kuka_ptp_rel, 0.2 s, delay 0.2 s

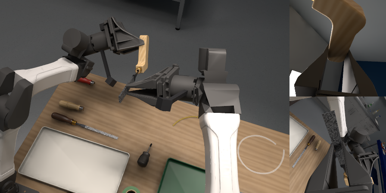R joints 18 8 67 63 24 77, 332 -32 405, -1 95 -30, 53 26 81, 15. L joints 15 33 90 -66 43 86, 535 11 330, 36 -86 37, 58 -11 -81, 30. Camera 22 -158 935, 49 15 -86, 33 -94 3

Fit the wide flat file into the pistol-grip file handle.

R: PTP_REL {A1 0.00, A2 0.00, A3 0.00, A4 -0.02, A5 0.51, A6 1.13}
R: GRIP(4.9)
L: PTP_REL {A1 0.37, A2 0.00, A3 0.00, A4 0.73, A5 -0.15, A6 0.31}
L: GRIP(20.0)
